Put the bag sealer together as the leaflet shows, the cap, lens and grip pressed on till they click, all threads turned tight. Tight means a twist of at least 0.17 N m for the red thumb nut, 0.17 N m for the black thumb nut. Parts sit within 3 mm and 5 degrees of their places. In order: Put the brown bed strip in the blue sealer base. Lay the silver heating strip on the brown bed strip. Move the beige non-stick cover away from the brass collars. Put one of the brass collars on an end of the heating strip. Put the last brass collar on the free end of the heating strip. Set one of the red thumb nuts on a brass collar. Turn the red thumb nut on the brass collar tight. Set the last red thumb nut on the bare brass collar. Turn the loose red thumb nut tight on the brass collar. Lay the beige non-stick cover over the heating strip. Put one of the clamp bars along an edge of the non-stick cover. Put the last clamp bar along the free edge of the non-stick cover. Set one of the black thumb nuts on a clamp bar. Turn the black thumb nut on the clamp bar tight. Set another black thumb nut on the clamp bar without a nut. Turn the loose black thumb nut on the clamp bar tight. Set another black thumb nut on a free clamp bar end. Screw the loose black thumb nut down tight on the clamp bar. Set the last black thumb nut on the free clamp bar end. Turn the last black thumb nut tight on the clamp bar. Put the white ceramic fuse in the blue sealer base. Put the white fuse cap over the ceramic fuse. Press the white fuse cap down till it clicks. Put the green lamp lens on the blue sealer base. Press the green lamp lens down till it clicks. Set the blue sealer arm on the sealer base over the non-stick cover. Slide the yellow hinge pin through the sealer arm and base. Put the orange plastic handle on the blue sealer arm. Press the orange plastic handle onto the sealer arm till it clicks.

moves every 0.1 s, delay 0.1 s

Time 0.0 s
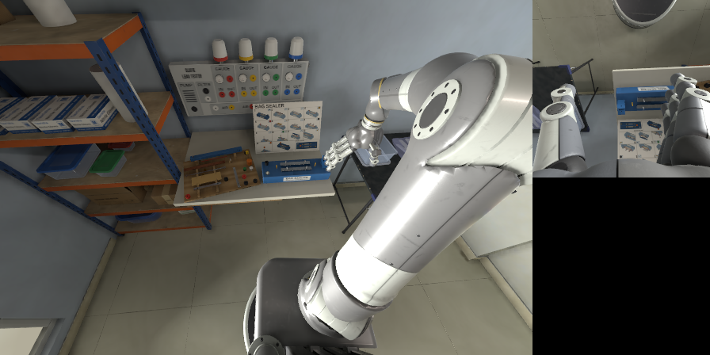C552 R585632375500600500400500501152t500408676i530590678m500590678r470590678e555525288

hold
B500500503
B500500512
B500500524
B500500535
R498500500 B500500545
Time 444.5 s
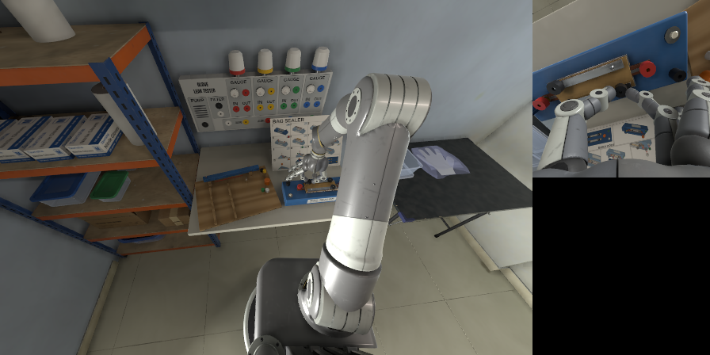C552 R556682390500600500411500546016t500478675i530609669m500518677r470609670e547542322

R500500499500553500500t500511496i500492505
R499500499500553500500i500493504m500484494r500499500
R499500499500553500500t500510497i500496502m500485495r500502499
R499500499500554500500m500486495
R499500499500554500500t500509497i500498500
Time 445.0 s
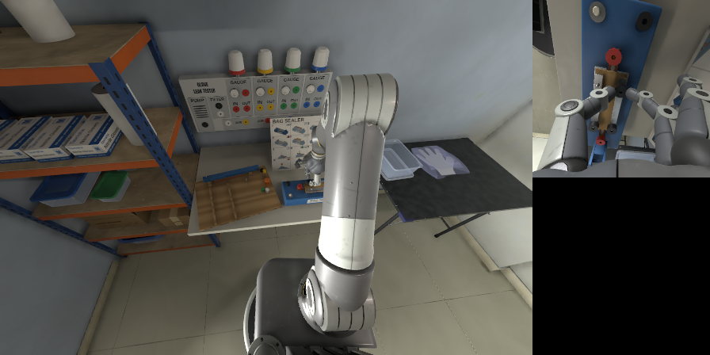C552 R556682390500600500495500600016t500479675i530599675m500518677r470603673e537542323

R499500499500553500500t500506498i500499500m500490497r500503498
R498500499500553500500t500502499m500496499r500499501
R498500500500545500500t500499500i500502500m500501500r500498501
R499501500500507500500t500497500m500502500
R500501500500466500500t500496500m500502499
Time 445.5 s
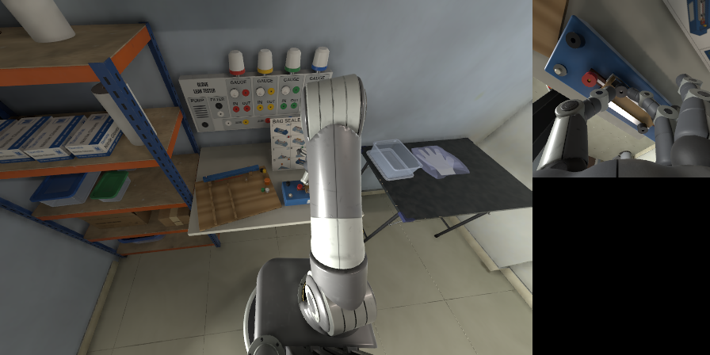C552 R556681390500600500575500567019t500478675i530599675m500521678r470603673e529544324

R500500499500449500500t500495500i500499500m500503499r500499501
R500500499500446500500i500502498m500503499r500502499
R500500500500446500500t500498500i500503498m500503500r500502499e516498498
R500500501500446500500t500499500i500508495r500507496
R500500500499447500500t500499500i500515491r500512491
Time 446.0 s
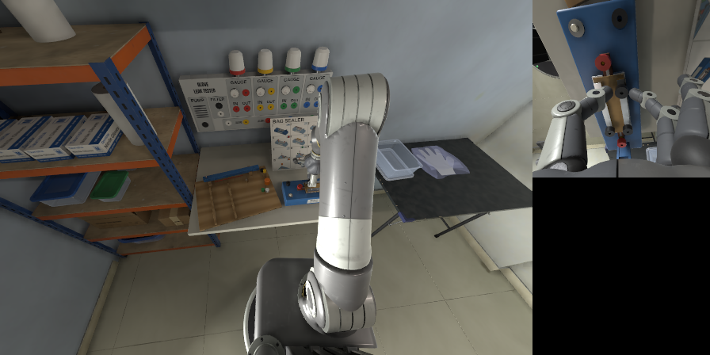C552 R555682390500600500486500599028t500473675i530601673m500525677r470606672e539542322

R501499500499447500500i500516489r500510493
R500499500500447500500i500515489r500507495
R500499500500447500500i500510492r500512490
R500498499500447500500i500507495m500501501r500509492
R500498500500447500500t500499501r500508493
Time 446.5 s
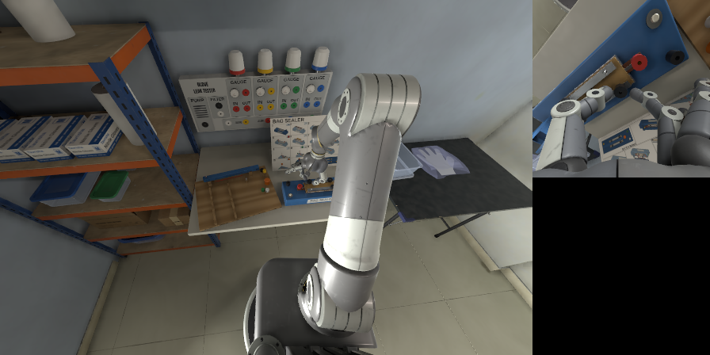C552 R556681390501600500408501538029t500473675i530622659m500525677r470618663e550541321

R500499500500447500500i500501499r500505496
R500500500500447500500r500503497
R500501500499447500500i500502498r500505496
R501502500499447500500t500505500m500495500
R501502500500447500500t500506500m500494500
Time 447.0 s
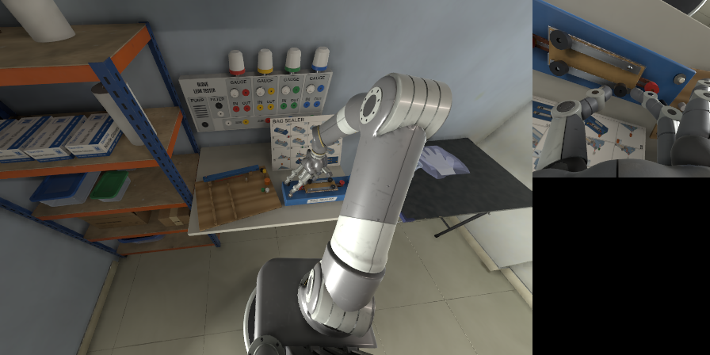C552 R555681390501600500421500439031t500472676i530622660m500526678r470623659e560542320

R500501500500455500500t500506500m500494500
R500501500500493500500t500504499i500502498m500494498r500499501
R499501500500534500500t500509497i500499501m500487495r500495504e486498502
R499500500500551500500t500511495i500495504m500483493r500493506
R500500500500554500500t500510496i500492506m500486495r500493506
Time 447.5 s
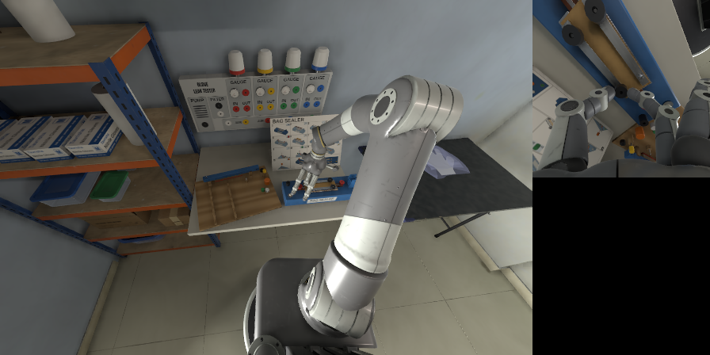C552 R555682390501600500429500430018t500478676i530621661m500519677r470622660e558542320

R500500500501554500500i500491507r500492506
R500499500501553500500t500510497i500492506r500492506
R500499500500553500500i500492505m500485495r500492506
R500500500500553500500i500496503r500492505
R500500499500553500500i500496502m500486495r500492505
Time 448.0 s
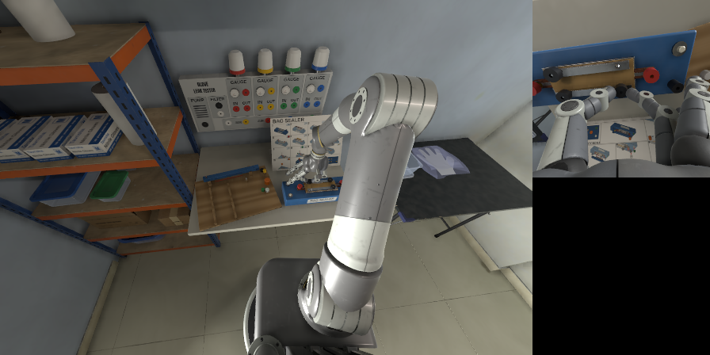C552 R556681390500600500403500526017t500479675i530608670m500518677r470611668e549542321

R500500499500553500500t500509497i500496502m500488496r500495503e479500503
R500500500500553500500t500507497i500498501m500490496r500494503
R499500500500553500500t500506498i500496502m500491497
R499500499500553500500t500505499i500495502m500493498
R500500499500553500500t500504499i500496502r500496501
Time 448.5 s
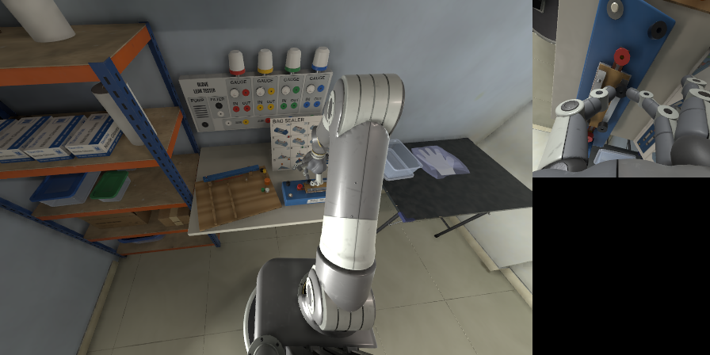C552 R556682390500600500474500596017t500479675i530603673m500519678r470600674e538542323

R500500499500553500500i500497501m500494498r500497501
R499500500500553500500t500502499m500495498r500499500
R499501500500553500500t500501500i500499500m500498500r500502500
R500501500500549500500t500499500i500501499m500501500r500502499
R500500500500530500500t500497500m500502500
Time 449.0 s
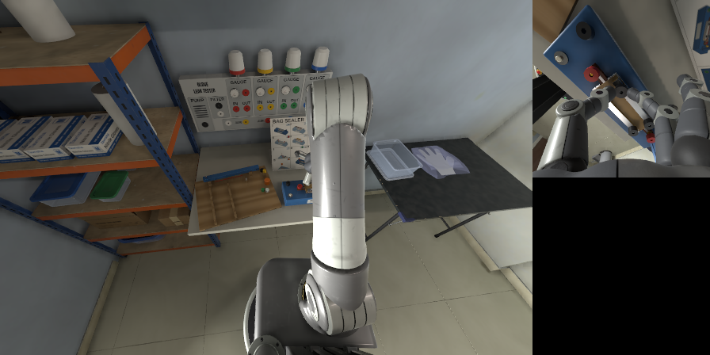C552 R556682390500600500569500572018t500479676i530599674m500520678r470599674e528544324

R500500500500510499500t500496500m500503500
Rt500495500i500501500m500504500
Rt500495500i500512493r500512493
Ri500518489r500515491
R500500500500499500500i500518488r500516490
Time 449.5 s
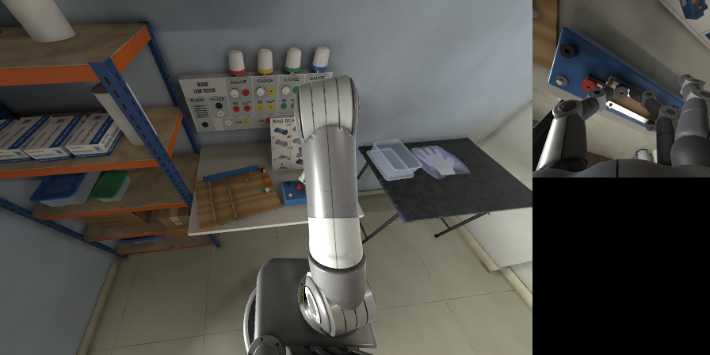C552 R556682390501600500581500559028t500473676i530606670m500525678r470605671e527545324

R500502500500494500500i500512491r500513491
R501504501500487500500i500508494r500511492
R501503501500474501500i500505496r500507494
R500500500500462501500
R501499500500458500500i500501499r500502498
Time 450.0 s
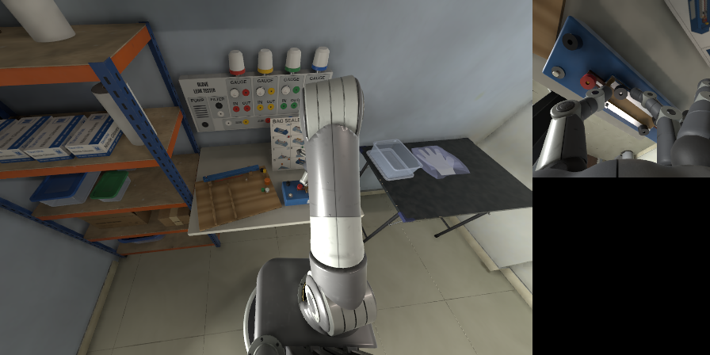C552 R556683390500600500559500581030t500472676i530624658m500525679r470623659e532544324

R500500500500458500500
R500500500500457500500
R500500500500457500500e512498498
R500500499500458500500
R500500500500458500500
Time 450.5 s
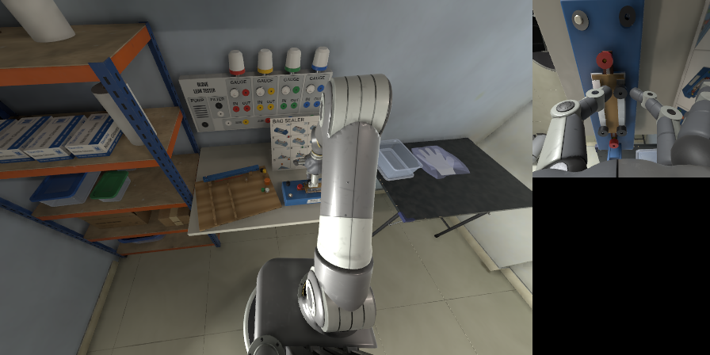C552 R556683390500600500479500598030t500472676i530625657m500526679r470625657e540543323

R501499500500458500500
R501499500500457500500t500504500m500495499
R500500500499457500500m500494499
R499501500499465500500t500504500m500495500
R500501500500500500500t500500501m500499500
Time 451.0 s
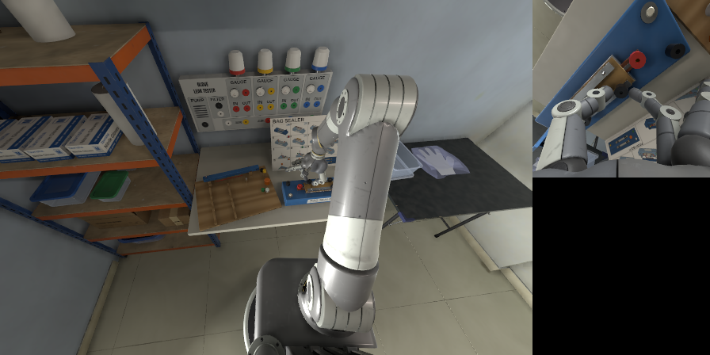C552 R556682390501600500414501552023t500475676i530625657m500521678r470625657e548542322

R500500499500536500500t500504499i500498502m500494498r500498502
R499500500500552500500t500509497i500493506m500485494r500493506
R500500500500554500500t500514495m500479491r500493506
R500499500501553500500i500492506r500492506
R500499500501554500500t500513495i500492506m500481492r500492506e478502502
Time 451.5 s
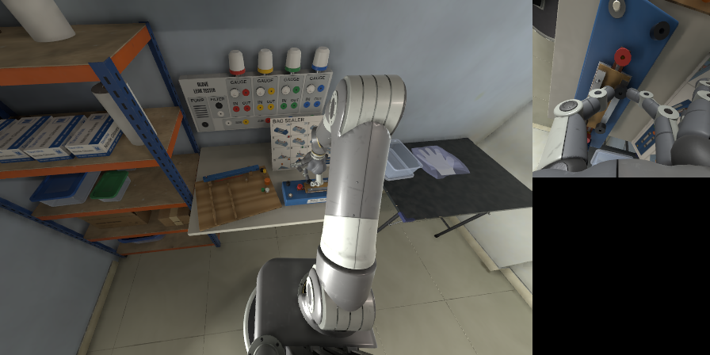C552 R556683390500600499471501596018t500477675i530619662m500518677r470619662e540543323

R500499500500554500500i500492506r500492506
R500499500500553500500t500510497i500495503m500485495r500495503
R500499500501553500500t500503499i500502499m500495498r500501499
R499499500500545500500t500499500i500505496m500501500r500505496
R499500500500507500500t500498500m500502500
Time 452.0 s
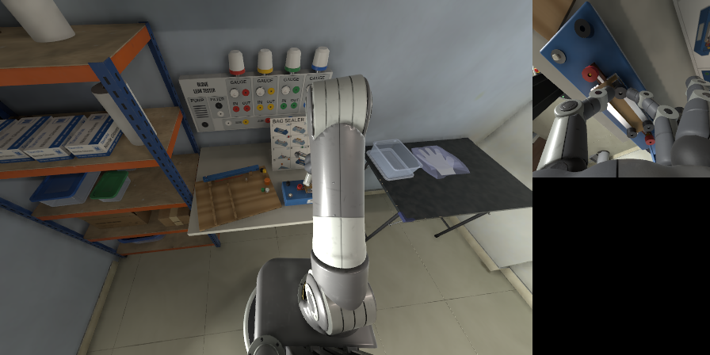C552 R556683390500600500567500574019t500477675i530613666m500519677r470612667e529545325

R501500500500466500500t500496500i500503497m500502500
R501499500500448500500i500504497
R500500500500446500500i500506495
R500500500500446500500i500506495
R500500500500447500500i500509493m500502500r500503498
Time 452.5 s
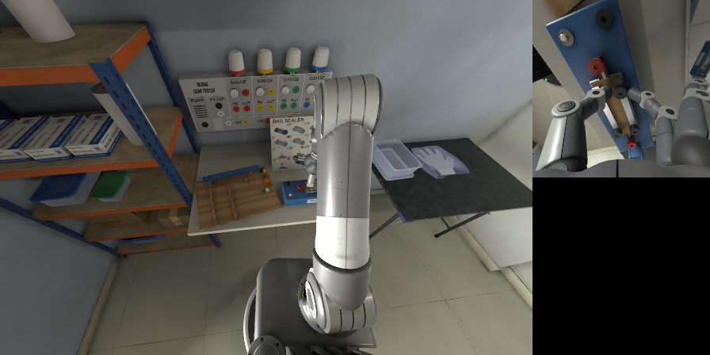C552 R556683390500600500504500600026t500473675i530613666m500522678r470615664e539543323

R501500499500447500500m500503500r500506496
R500500499500447500500t500503500i500510491m500497500r500509493
R500500500500447500500t500504500r500506495e514500499
R500500500500454500500
R500500500500493500500t500500501m500499500
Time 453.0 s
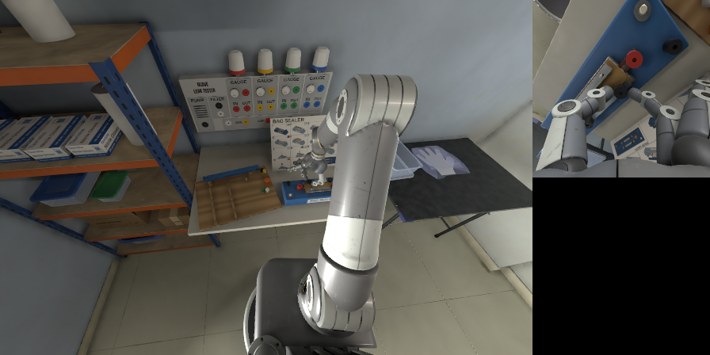C552 R556683390500600500416500555022t500475675i530620661m500521678r470624658e548542322

R500500500500534500500t500504499i500504496m500493498r500499500
R499500500500551500500t500509497i500501499m500485495r500496503
R500500500500554500500t500513495i500497503m500479492r500493506
R500500500500554500500t500513495i500494504m500481492r500493505
R500499500500554500500t500514495i500494504m500480492r500494504
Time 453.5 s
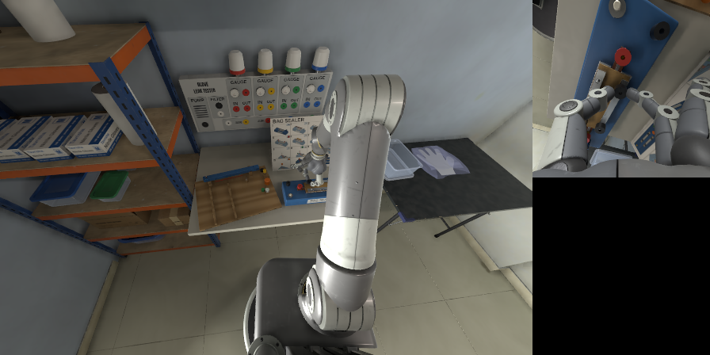C552 R556683390500600500471500596018t500477675i530616664m500518677r470615665e539543323

R500499500500554500500i500494504r500495504
R500499500500553500500t500510496i500495503m500485494r500496503
R499499500500553500500t500503499i500501500m500495498r500501500
R499499500500546500500t500499500i500504498m500501500r500503498
R499499500500507500500t500498500m500502500
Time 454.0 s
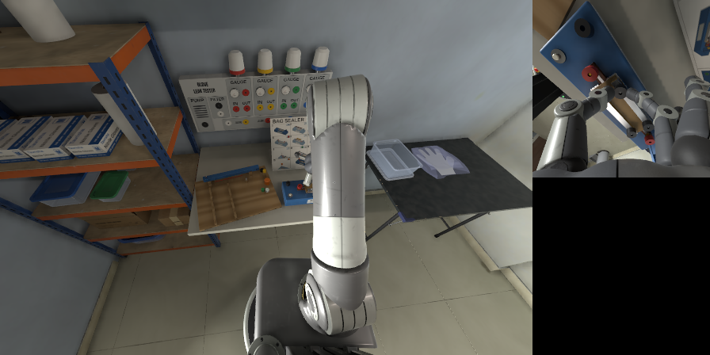C552 R556683390500600500567500574019t500477675i530611668m500519677r470611668e529545325

R500500500500466500500t500496500m500502500
R501500500500449500500m500502500
R501500500500446500500t500498500
R500500499500446500500
R500500499500446500500i500505496m500503500r500505496e516498498
